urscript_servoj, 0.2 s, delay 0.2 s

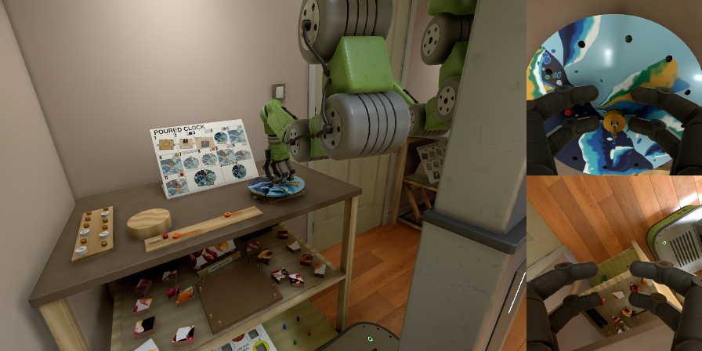R joints 37 -36 92 55 124 144 -63, 369 -416 925, 0 0 -100, -86 51 0, 30, tips 18 -23 131, 18 23 131, -18 23 131, -18 -23 131. L joints -16 -25 85 43 49 -127 66, 464 67 882, 0 -7 -100, -100 -7 0, 31, tips 18 23 131, 18 -23 131, -18 -23 131, -18 23 130. Torso joints 717. Base. Camera -230 537 1211, 81 -47 -34, -51 -86 -5
servoj([0.6507, -0.6213, 1.5998, 0.9573, 2.1558, 2.5072, -1.1075]) # right
rq_move(195) # right
set_thumb([0.018, -0.023, 0.131]) # right
set_index([0.018, 0.023, 0.131]) # right
set_middle([-0.018, 0.023, 0.131]) # right
set_ring([-0.018, -0.023, 0.131]) # right
servoj([-0.2877, -0.4339, 1.4894, 0.7444, 0.8572, -2.2222, 1.1593]) # left
rq_move(193) # left
set_thumb([0.018, 0.023, 0.131]) # left
set_index([0.018, -0.023, 0.131]) # left
set_middle([-0.018, -0.023, 0.131]) # left
set_ring([-0.018, 0.023, 0.130]) # left
set_torso([0.717])
set_base([0.000, 0.000, 0.0000])

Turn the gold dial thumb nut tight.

servoj([0.6508, -0.6217, 1.6011, 0.9566, 2.1547, 2.5085, -1.1082]) # right
set_index([0.018, 0.023, 0.130]) # right
set_middle([-0.018, 0.023, 0.130]) # right
set_ring([-0.018, -0.022, 0.131]) # right
servoj([-0.2883, -0.4428, 1.5008, 0.7405, 0.7638, -2.1444, 1.9709]) # left
rq_move(194) # left
set_index([0.018, -0.023, 0.130]) # left
set_middle([-0.018, -0.023, 0.130]) # left
set_base([0.000, 0.000, 0.0003])
